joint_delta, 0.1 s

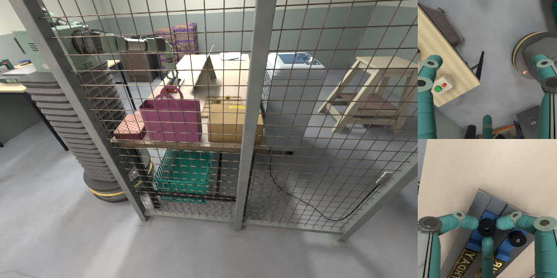R joints 77 46 -95 62 -116 86 -99, 574 -415 29, 0 0 -100, 0 -100 0, 30, tips 0 -23 133, 20 12 133, -20 12 132. L joints 91 -15 75 97 -45 -132 55, 468 413 270, 0 0 -100, 0 -100 0, 142, tips 0 82 147, 71 -41 147, -71 -41 147. Torso joints 355. Base. Camera -898 -1015 579, 76 16 -63, 17 -98 -5

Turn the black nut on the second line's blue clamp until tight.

R518498463498531482141498t500502500i498499500m501499501 B500500500
